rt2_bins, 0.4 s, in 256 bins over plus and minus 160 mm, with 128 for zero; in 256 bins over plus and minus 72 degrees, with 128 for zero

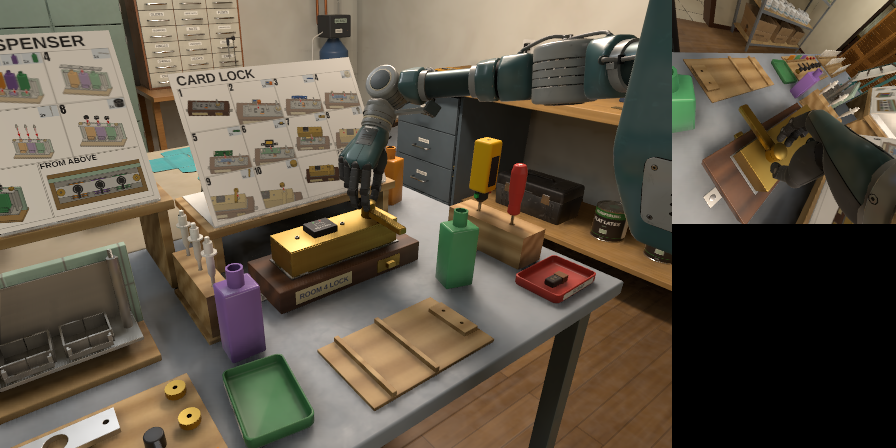R 617 2 933, 0 1 -100, -49 87 1, 33, tips 15 23 124, 24 71 126, 7 71 125, -10 40 66, -21 39 59. Camera -85 472 1288, 78 -44 -44, -50 -87 -1

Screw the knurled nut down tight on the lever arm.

0 128 127 128 128 128 134 167 128 128 128 128 128 128 128 128 128 128 128 128 128 128 128
